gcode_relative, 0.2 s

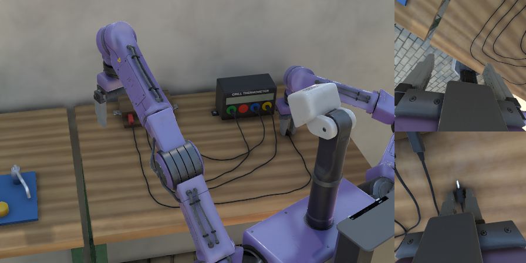R 500 -355 20, 16 -8 -98, -40 -92 0, 22. L 542 224 285, 0 0 -100, 0 -100 0, 94. Base. Camera -641 915 1227, 63 -50 -59, -61 -79 3

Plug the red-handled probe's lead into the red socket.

T1 G91 G1 X-0.1 Y0.3 Z-0.5
